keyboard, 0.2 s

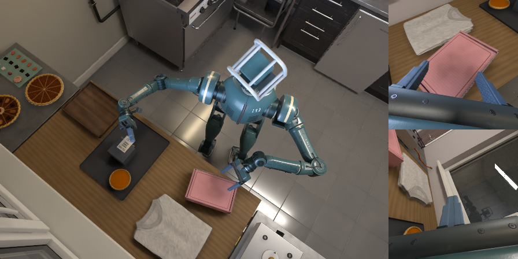R -270 1218 446, 33 -5 -94, -23 -97 -3, 0. L 216 1311 261, -69 62 -38, -27 27 93, 93. Base. Camera 1492, 3 92 38, 100 -4 0

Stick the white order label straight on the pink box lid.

R> a3 f10 w19 e1 j4
